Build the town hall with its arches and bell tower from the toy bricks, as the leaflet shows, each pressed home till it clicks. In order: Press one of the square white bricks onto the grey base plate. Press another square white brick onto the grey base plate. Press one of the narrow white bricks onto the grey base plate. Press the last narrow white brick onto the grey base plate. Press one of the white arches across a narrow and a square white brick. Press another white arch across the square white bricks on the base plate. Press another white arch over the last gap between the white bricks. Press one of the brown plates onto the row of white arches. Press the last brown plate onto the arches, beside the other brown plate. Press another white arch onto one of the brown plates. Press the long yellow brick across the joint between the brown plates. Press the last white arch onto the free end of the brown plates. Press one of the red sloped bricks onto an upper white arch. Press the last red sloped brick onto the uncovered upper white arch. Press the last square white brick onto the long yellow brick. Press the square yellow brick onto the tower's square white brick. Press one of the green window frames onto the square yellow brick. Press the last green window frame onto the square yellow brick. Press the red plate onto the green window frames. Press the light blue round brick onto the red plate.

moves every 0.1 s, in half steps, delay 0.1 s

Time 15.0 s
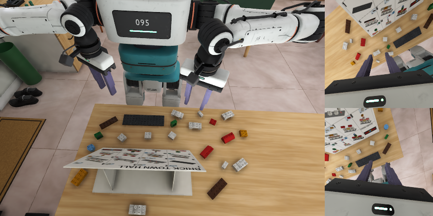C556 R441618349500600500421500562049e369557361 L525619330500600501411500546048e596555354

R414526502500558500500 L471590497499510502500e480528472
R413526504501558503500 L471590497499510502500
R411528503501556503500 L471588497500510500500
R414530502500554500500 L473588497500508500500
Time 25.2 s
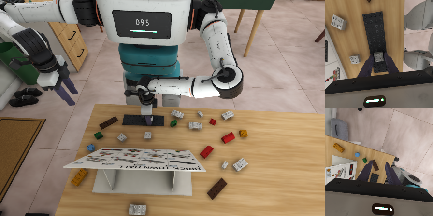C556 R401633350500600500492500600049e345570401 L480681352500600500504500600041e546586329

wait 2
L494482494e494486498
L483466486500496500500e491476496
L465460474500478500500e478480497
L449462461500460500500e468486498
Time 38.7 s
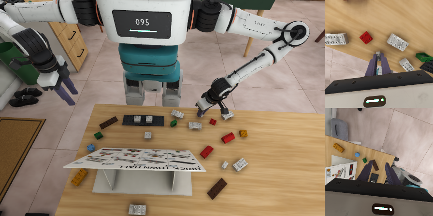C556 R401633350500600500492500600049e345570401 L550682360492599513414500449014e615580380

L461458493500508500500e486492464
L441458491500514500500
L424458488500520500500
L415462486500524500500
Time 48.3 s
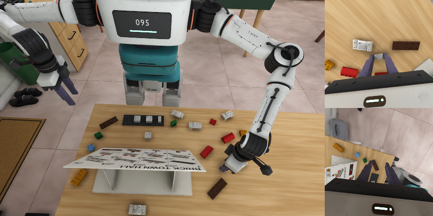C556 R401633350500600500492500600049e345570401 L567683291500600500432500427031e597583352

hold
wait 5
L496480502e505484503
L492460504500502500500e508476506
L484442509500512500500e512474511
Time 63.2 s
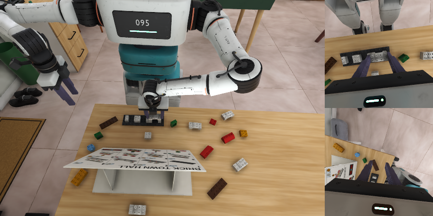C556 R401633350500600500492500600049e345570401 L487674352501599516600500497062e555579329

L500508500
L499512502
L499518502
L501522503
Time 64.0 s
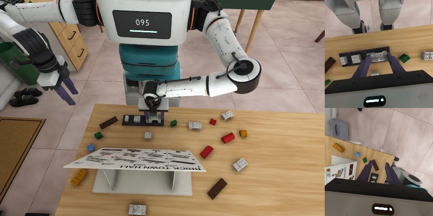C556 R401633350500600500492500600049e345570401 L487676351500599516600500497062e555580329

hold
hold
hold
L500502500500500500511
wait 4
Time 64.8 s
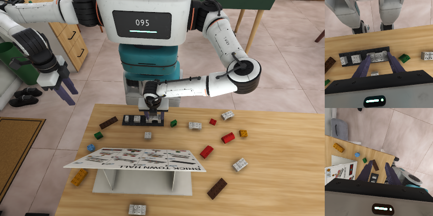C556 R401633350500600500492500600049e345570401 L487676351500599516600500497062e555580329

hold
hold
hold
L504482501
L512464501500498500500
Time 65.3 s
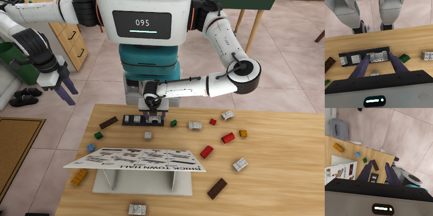C556 R401633350500600500492500600049e345570401 L487676351500599516600500497073e555580329

L528458495498482499500
L544460491497464498500
L557470487496452499500e574468523
L564480487496446499500e578476531
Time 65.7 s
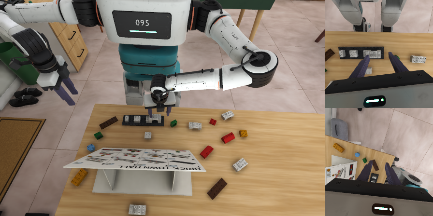C556 R401633350500600500492500600049e345570401 L495667350498599513599500515073e564575331

L565490489495444497500
L564496487495444497500
L563498489495442497500
L563500489496442495500
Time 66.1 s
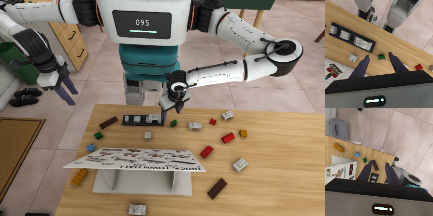C556 R401633350500600500492500600049e345570401 L509665347494600508583500556073e581571339

L562504486496444495500
L564506487497444493500
L567506490497442493500
L568508488497444493500e547498548
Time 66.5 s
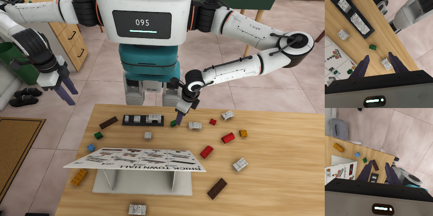C556 R401633350500600500492500600049e345570401 L523665345496600503551500586073e595572349

L565512489497448493500
L560516490499454494500
L548520494501470496500
L535522495499484497500
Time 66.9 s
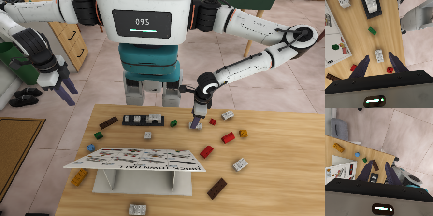C556 R401633350500600500492500600049e345570401 L537668342499600500515500599073e604573360

L517516497
hold
L500500500
hold
hold
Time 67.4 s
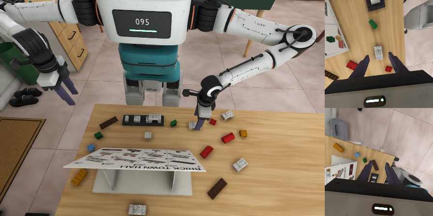C556 R401633350500600500492500600049e345570401 L540671342500600500511500599073e606574363

hold
L498516499500498500475
L500532500
L501542503
L499542502
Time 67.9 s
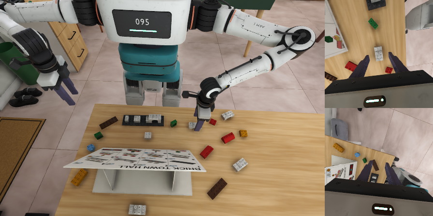C556 R401633350500600500492500600049e345570401 L540675342500600500510500599065e606576362

L500536500
L500524500
L500512500
hold
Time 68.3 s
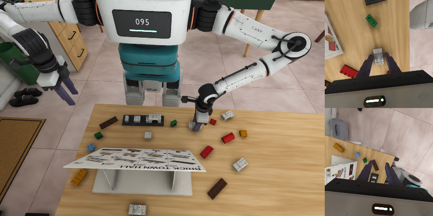C556 R401633350500600500492500600049e345570401 L540682342500600500510500599048e604579360

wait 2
L500498500500500500460
L500500500500500500460
L500500500500500500460
hold
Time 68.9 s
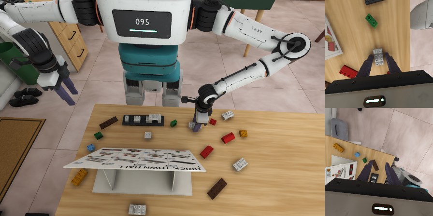C556 R401633350500600500492500600049e345570401 L540683342500600500510500599038e604579360

L500500500500500500469
hold
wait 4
L497480501
L493460500
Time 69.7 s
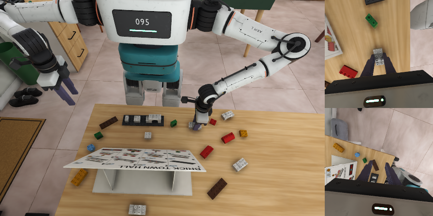C556 R401633350500600500492500600049e345570401 L540682342500600500510500599031e604579360

L479448503e492478490
L462442506e482474473
L438446509501498498500
L420456511
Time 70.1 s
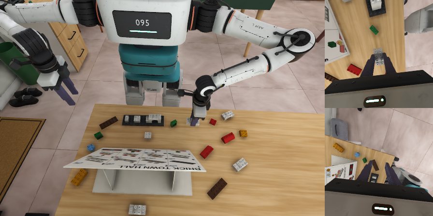C556 R401633350500600500492500600049e345570401 L534670343500600500510500600031e603574358

L412470513500498500500
L407480512499496502500
L405488513
L402494513502496501500e400504440
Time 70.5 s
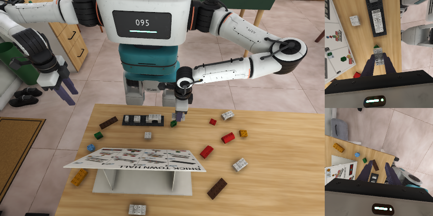C556 R401633350500600500492500600049e345570400 L514664345500600499508501600031e588573343

L403498515e399504449
L405500513501498503500e400508462
L405502513499498502500
L405504513499496502500
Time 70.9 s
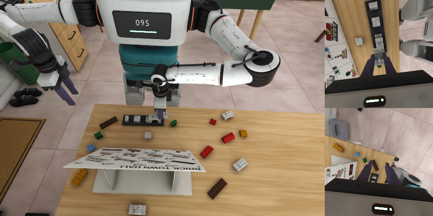C556 R401633350500600500492500600049e345571400 L493664348500600500505500600031e565574332

L412508513
L424512509
L442518507
L461520505
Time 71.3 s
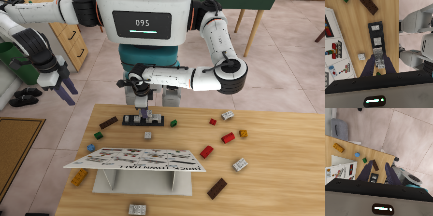C556 R401633350500600500492500600049e345571400 L474666351500600500504500600031e544578328

L482514502
hold
L500500500500498500500
hold
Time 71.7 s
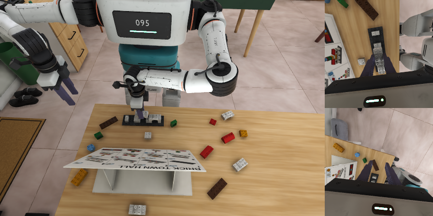C556 R401633350500600500492500600049e345571401 L471668352500600500504500600031e539581328

hold
L501512498
L503524499
L502524501
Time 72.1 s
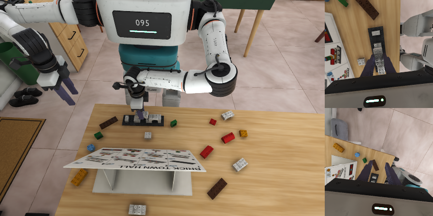C556 R401633350500600500492500600049e345571401 L471670351500600500503500600031e539582328

L502518501
L503514499
L503512499
hold
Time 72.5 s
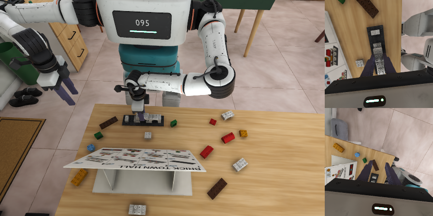C556 R401633350500600500492500600049e345571401 L471674352500600500503500600031e539584329

L501502498
hold
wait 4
L501502503
hold
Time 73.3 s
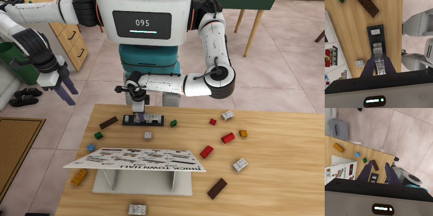C556 R401633350500600500492500600049e345571401 L471675351500600500503500600031e539585329

L500504500
L500506500
L500508500
L500510500
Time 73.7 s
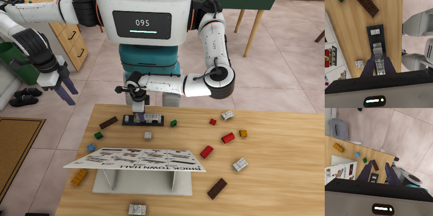C556 R401633350500600500492500600049e345571401 L471675352500600500503500600031e539585329

L500516500
L500518500
L500516500
L500514500
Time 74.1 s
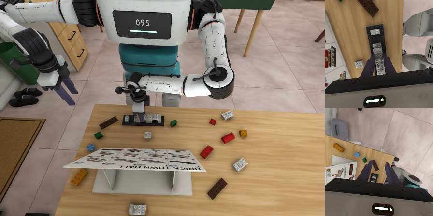C556 R401633350500600500492500600049e345570401 L471676352500600500503500600031e539586329

L500510500500500500500e500500500
L500504500e498494499
L500502500
hold
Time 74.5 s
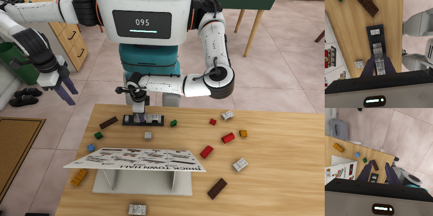C556 R401633350500600500492500600049e345570401 L471676352500600500503500600031e539585329

hold
hold
L500502500500500500517
hold
hold
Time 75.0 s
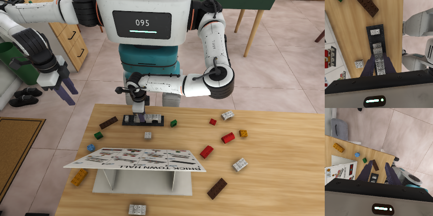C556 R401633350500600500492500600049e345570401 L471676352500600500503500600031e539585329

hold
hold
hold
L506480499
L513460495
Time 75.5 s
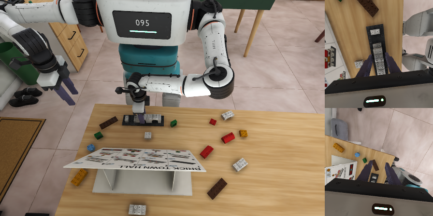C556 R401633350500600500492500600049e345570401 L471677352500600500503500600048e539585329

L532452481500496500500
L553452471500492500500
L572458461500490500500
L585470456501490498500
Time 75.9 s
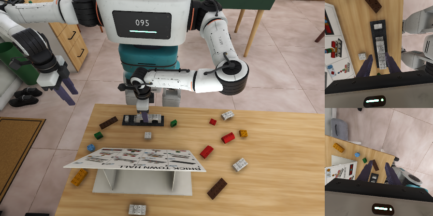C556 R401633350500600500492500600049e345570401 L478667348500600500500500600048e548579328

L590480452501488498500e601474522
L594486450500486500500e600480534
L596494451500486500500e596488540
L594498450501486498500e585488542
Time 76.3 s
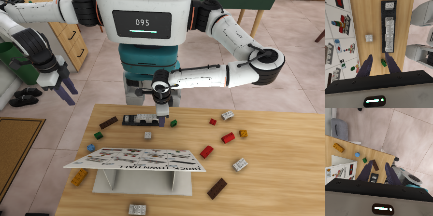C556 R401633350500600500492500600049e345570401 L498661337499600500491500600048e571573334

L594500450501486498500
L594502450498484499500
L594504450498484499500
L594506450499484497500
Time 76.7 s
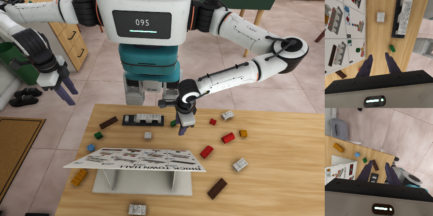C556 R401633350500600500492500600049e345570401 L519661326499600500479500598048e589572344

L594508450499486497500
L594508450501486498500e536498539
L594508450500484500500e528494533
L594508450498484499500e527498532
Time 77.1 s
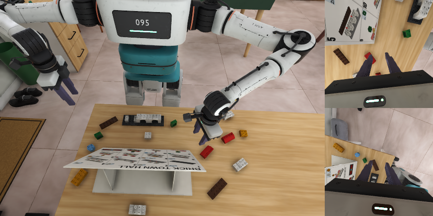C556 R401633350500600500492500600049e345570401 L540663315500600501468499595048e600573354

L593508452498486499500
L594510450498486499500
L592512449498488499500
L591514450501488498500
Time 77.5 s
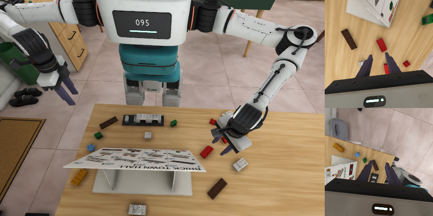C556 R401633350500600500492500600049e345570401 L561665304499600500458500591048e605573361

L585514456501488498500
L574516461498490499500
L556518470
L539520478498498499500e492504487
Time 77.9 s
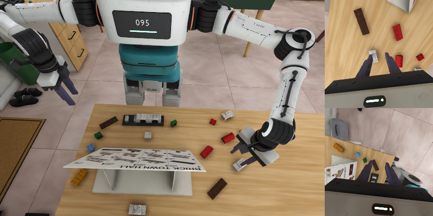C556 R401633350500600500492500600049e345570401 L580668294499600501450499587048e604576360

L519514486
L505504496
hold
hold
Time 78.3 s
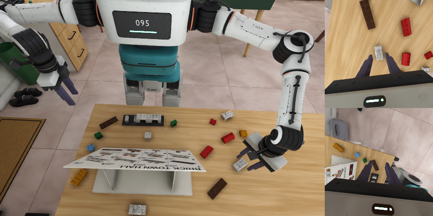C556 R401633350500600500492500600049e345571401 L585671291500600500449500586048e603576359

hold
L500516500
L500532500
L500542500
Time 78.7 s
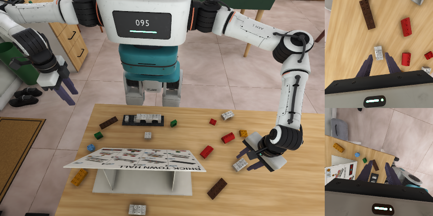C556 R401633350500600500492500600049e345571401 L585672291500600500449500586048e603577359

L500544500
L499536502
L500524500
L500512500
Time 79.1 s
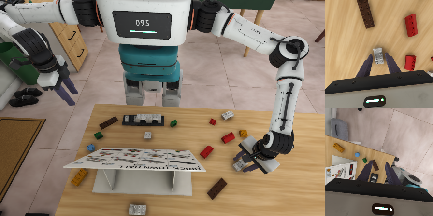C556 R401633350500600500492500600049e345571401 L585681291500600500449500586048e601581357

hold
hold
hold
L502500501500500500460
L502500501500500500460
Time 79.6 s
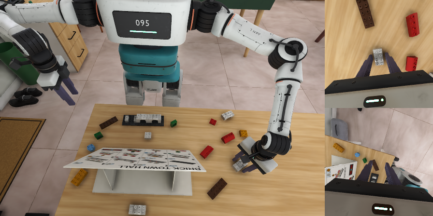C556 R401633350500600500492500600049e345571401 L585683291500600500449500586048e601581356

L500500500500500500460
L500500500500500500460
L500500500500500500490
L500500500500500500490
L500500500500500500490
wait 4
L494480501
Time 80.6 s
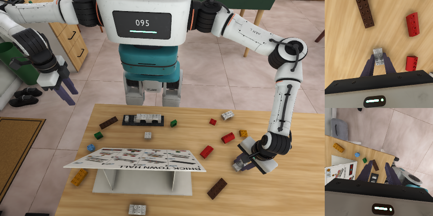C556 R401633350500600500492500600049e345571401 L585683291500600500449500586031e601581357

L487462505
L469452513500502500500
L451452523501506498500e509472511
L433456532501508498500e507472507
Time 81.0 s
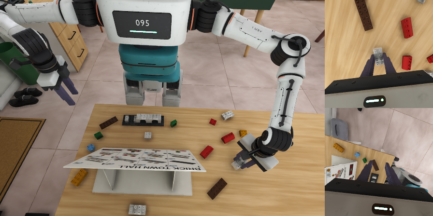C556 R401633350500600500492500600049e345571401 L581676293500600500450500586031e603578359

L419464537502510501500
L414472541502510501500
L412478542502510501500
L410484541502512501500
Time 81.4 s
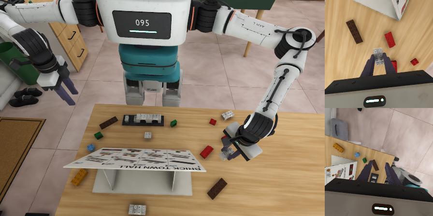C556 R401633350500600500492500600049e345570401 L565668301501600500456501590031e604574359

L407488541502512501500e479494474
L409492542502512501500e477492473
L409492542499512502500e472494469
L409494542500512500500e465498462
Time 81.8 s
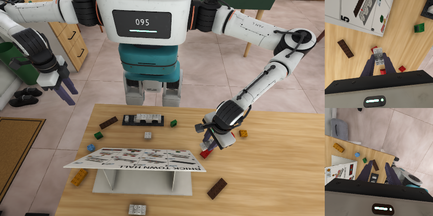C556 R401633350500600500492500600049e345570401 L545665310500600500464500593031e600573354

L409496542502514501500e456500458
L409500542502514501500e454500457
L409500542502512501500e445500456
L409498542501512503500
